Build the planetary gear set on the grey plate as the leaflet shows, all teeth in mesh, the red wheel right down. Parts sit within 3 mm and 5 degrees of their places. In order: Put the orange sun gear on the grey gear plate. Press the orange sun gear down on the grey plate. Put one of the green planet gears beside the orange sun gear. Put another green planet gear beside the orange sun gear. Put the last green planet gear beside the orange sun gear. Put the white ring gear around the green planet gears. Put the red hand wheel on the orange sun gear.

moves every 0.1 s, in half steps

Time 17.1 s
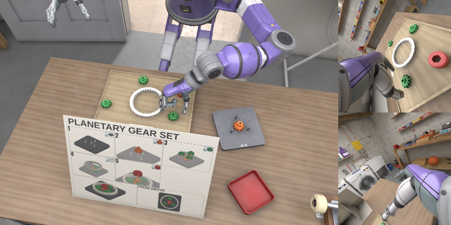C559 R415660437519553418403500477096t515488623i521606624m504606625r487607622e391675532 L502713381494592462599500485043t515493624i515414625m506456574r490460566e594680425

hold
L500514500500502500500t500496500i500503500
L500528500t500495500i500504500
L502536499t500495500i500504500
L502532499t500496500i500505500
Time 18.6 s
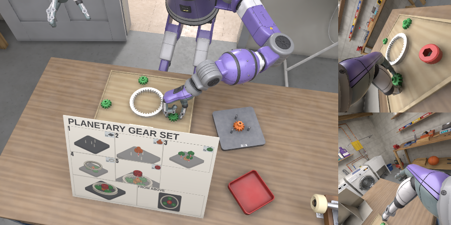C559 R415660437519553418403500477096t515488623i521606624m504606625r487607622e391675532 L502723381494592462599500484021t515480625i515431626m506456574r490460566e594684426

L500498500t500492498i501509497m500500498r500500498
L500484500t501486497i502514496m500500497r500500497
L502468499t501485497m500500497
L508454497498502501500t501485497i502514497m500500497r500500497
L519446494500506500500m500500497r500500497
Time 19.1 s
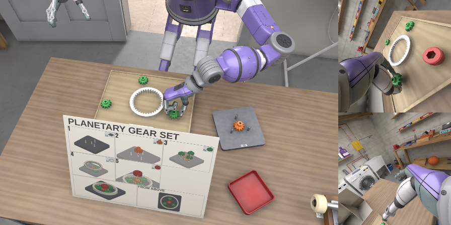C559 R415660437519553418403500477096t515488623i521606624m504606625r487607622e391675532 L503717381493592461599500483019t515479624i515433625m507456571r490460563e594682425

L551450483500514500500m500500497
L585456472500522500500m500500497r500500497
L610472464500530500500e543486522
L620484460502536499500m500500497r500499497e537490522
L623496459502538499500e524494515
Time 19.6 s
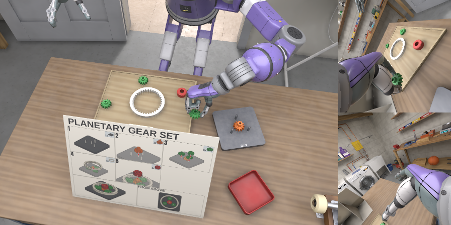C559 R415660437519553418403500477096t515488623i521606624m504606625r487607622e391675532 L524707374485592463593500463019t515479624i515433626m507456566r490460558e603678430

L625506459500538500500m500500497r500499498e510498505
L618516461500532500500e502496499
L606522465499526498500
L580522474501518497500m500499499r500499499
L549518484501510497500
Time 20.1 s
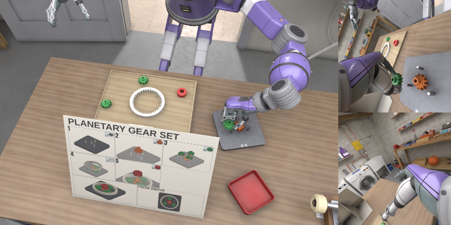C559 R415660437519553418403500477096t515488623i521606624m504606625r487607622e391675532 L552711365475592469580501440019t515479624i515433626m507456563r490458556e604678430

L523512492
L508506497499502498500
hold
hold
hold
L500504500
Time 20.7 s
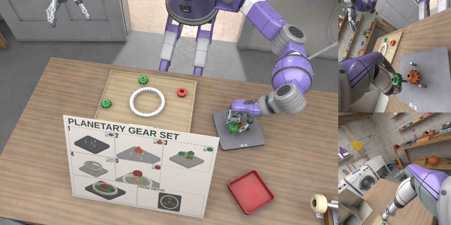C559 R415660437519553418403500477096t515488623i521606624m504606625r487607622e391675532 L554712364476592469579500438020t515479624i515433626m507455563r490458556e603678430

L502506499
L502508499
L502510499
L500512500
L500512500
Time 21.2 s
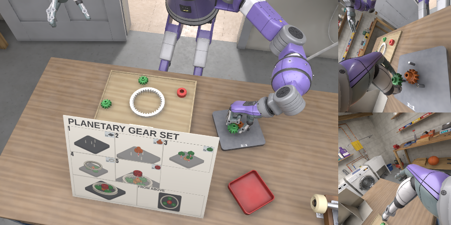C559 R415660437519553418403500477096t515488623i521606624m504606625r487607622e391675532 L555714364476592469579500438020t515479624i515433626m507455563r490458556e603679430

L500510500
L500510500
L500512500
L500512500
L500512500
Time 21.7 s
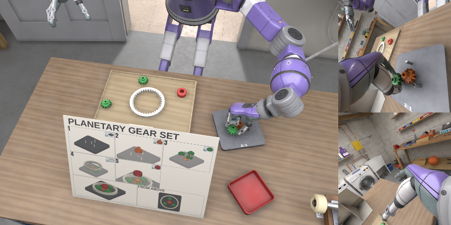C559 R415660437519553418403500477096t515488623i521606624m504606625r487607622e391675532 L555717364476592469579500438020t515478624i515433626m507455563r490458556e603680430

L500512500
L500512500
L500512500
L500512500
L500512500
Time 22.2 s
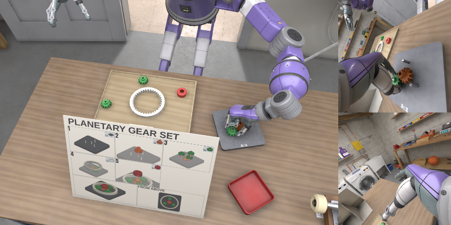C559 R415660437519553418403500477096t515488623i521606624m504606625r487607622e391675532 L555720364476592469579500438020t515478624i515433626m507455563r490458556e603682430

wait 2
L502502499t501489498i501510497r500499500
L502500499t501496499i501504499r500499500
Lt500501500i500499500r500501500
L500500500t500502500r500501500
Lt500502500i500499500
Lt500503500i500498500
Lt500505500i500494500m500501502r500500502
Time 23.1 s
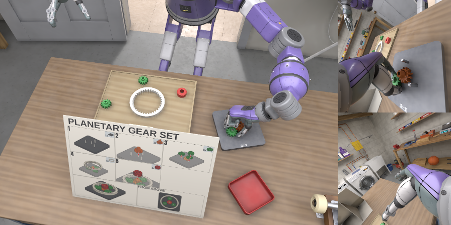C559 R415660437519553418403500477096t515488623i521606624m504606625r487607622e391675532 L555721364476592469579500438024t515481624i515430626m507455563r490458556e603682430

Lt500504500i500492500m500501505r500501505
Lt500501500m500502507r500501505
L500498500i500497500m500501507r500501506
L500484500t500505501i500494500m500500506r500501505
L498466501t500509501i500491500r500501504
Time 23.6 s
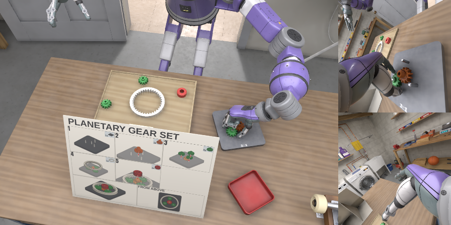C559 R415660437519553418403500477096t515488623i521606624m504606625r487607622e391675532 L555720364476592469579500438031t515485624i515421626m507457572r490460563e603681430

L491454505t500508500m500499503
L479454513500498500500r500500501
L452460535500496500500e518488509
L425468554500494500500r500500501e524492515
L404478572500492500500e519500513
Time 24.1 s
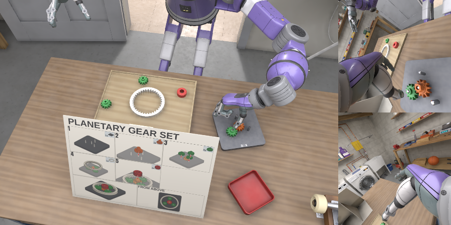C559 R415660437519553418403500477096t515488623i521606624m504606625r487607622e391675532 L546709371477592468580500440043t515493624i515414626m507456574r490460566e606678432

L393486578502492499500e509502508
L386490582503492501500e497502499
L388494581501490502500e486502490
L388500583501488502500e479504486
L387502584501488502500e465502478
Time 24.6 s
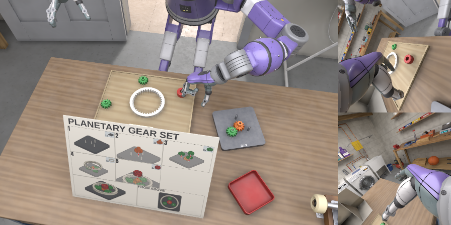C559 R415660437519553418403500477096t515488623i521606624m504606625r487607622e391675532 L518707391481592467585499448043t515493624i515414626m507456574r490460566e605679431

L386504582503490501500e453502471
L386508582503490501500e438502466
L389510579500490500500e429498464
L388514581500490500500
L395516577501492502500
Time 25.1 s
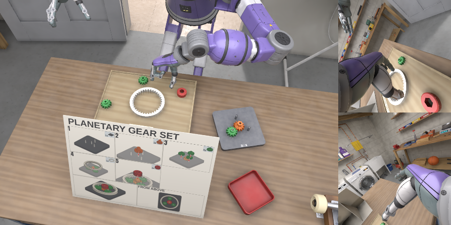C559 R415660437519553418403500477096t515488623i521606624m504606625r487607622e391674532 L489709411484593466590499456043t515493624i515414626m507456574r490460566e588679422

L404520572501494502500
L428518551501496502500
L454514534
L480508515
hold
